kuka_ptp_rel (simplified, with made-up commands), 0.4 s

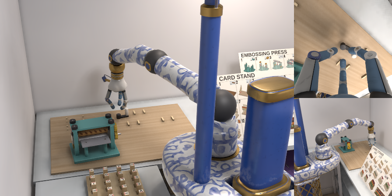R joints -11 73 -11 36 11 70 103, 713 85 80, 3 0 -100, -16 -99 0, 33, tips 0 -25 147, 22 12 147, -21 12 147. Torso joints 577. Base. Camera -883 790 935, 80 -43 -43, -48 -88 -1

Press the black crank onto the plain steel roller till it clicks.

PTP_REL {A1 0.20, A2 3.54, A3 0.18, A4 -0.74, A5 0.40, A6 -3.19, A7 0.35}
GRIP(33.6)
